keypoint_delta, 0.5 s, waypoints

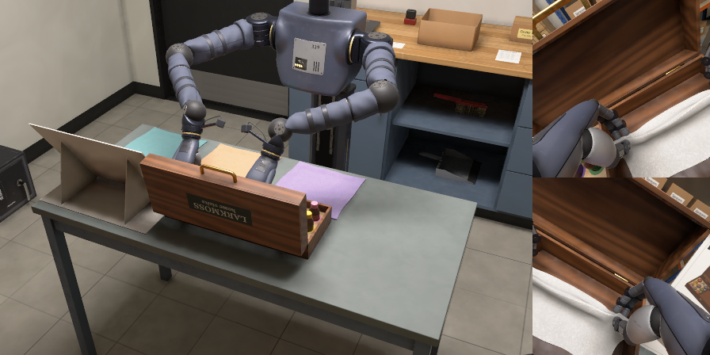R -236 1000 1471, 16 99 -7, -43 0 -90, 3, tips 15 41 123, 23 59 125, 6 58 124, -10 43 56, -22 42 51. L -60 1000 1388, -16 98 8, 43 0 90, 4, tips 15 -39 123, 23 -58 124, 6 -58 125, -11 -43 56, -22 -42 51. Base. Camera 1885, -1 56 83, 100 1 0

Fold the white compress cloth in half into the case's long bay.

R490524480494501488498499496t502515494i500493498m500494498r499499501l500500500 L488526476498500496502500504t502485494i499507498m500508496r500500500l500500500 B500500499
